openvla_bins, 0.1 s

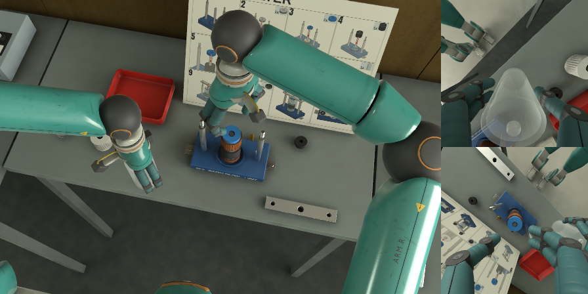R 23 -57 799, 0 41 91, -83 51 -23, 45, tips 0 -32 145, 12 31 146, -12 31 147. L -170 46 906, -1 41 91, -54 -77 34, 65, tips 0 42 146, 12 -40 147, -12 -40 147. Base. Camera 905, 0 -41 -91

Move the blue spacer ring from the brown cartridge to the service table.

129 131 135 128 128 128 92 128 128 128 128 128 128 128 128 128 128 125 122 128 128 128 132 128 128 128 128 128 128 128 128 128 128 128 128
